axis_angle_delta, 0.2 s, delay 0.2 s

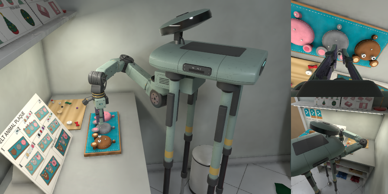R 472 243 88, 0 -1 -100, -81 59 0, 13. Base. Camera -307 1060 752, 47 -77 -43, -85 -52 1

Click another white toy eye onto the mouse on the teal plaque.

position: 0.0 0.1 -1.9; rotation: 0.73 -0.69 0.01 0.1; gripper: 0.6
base: 0.0 0.0 0.0
